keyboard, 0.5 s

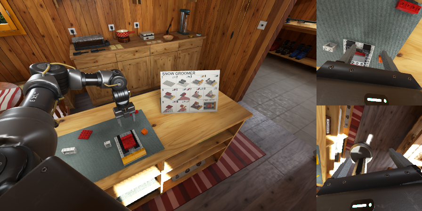R 462 309 135, 0 100 0, 88 0 -47, 110. L -187 596 517, 0 100 0, 87 0 49, 73. Base. Head 28 42. Camera 690, 0 67 74, 100 0 0

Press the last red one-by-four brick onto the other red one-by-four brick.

L> d5 f8 w111
